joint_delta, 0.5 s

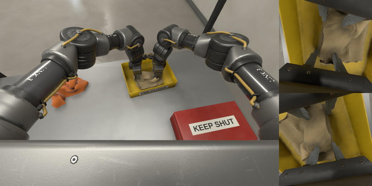R joints 74 7 -96 56 -67 -9 43, 618 -93 28, 9 9 -99, 99 7 9, 42. L joints 78 -6 -108 46 -62 1 59, 612 7 27, 9 -9 -99, -99 -7 -9, 48. Torso joints 795. Base. Head 0 61. Camera 116 0 673, 48 0 -87, 0 -100 0

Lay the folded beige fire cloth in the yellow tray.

R499505502511498495505478 L500503503510499495505472 B500500500
